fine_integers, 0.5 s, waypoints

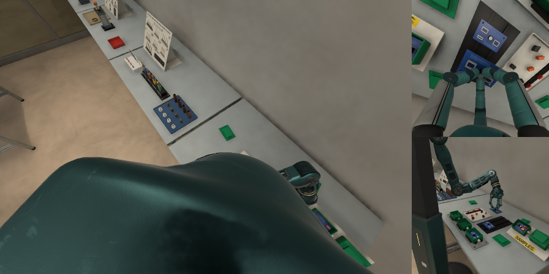R 285 -307 145, 0 0 -100, 45 89 0, 8, tips 0 -12 153, 11 6 152, -11 7 152. Base. Camera 85 26 859, 39 19 -90, 43 -90 0
28540,-30746,14531,7314,30520,-21,815,0,-1152,15277,1087,628,15187,-1130,653,15236,0,0,0

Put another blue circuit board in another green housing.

28602,-30855,14527,7319,30525,10,0,0,-345,14911,181,124,14683,-205,38,14712,-2,0,-1262
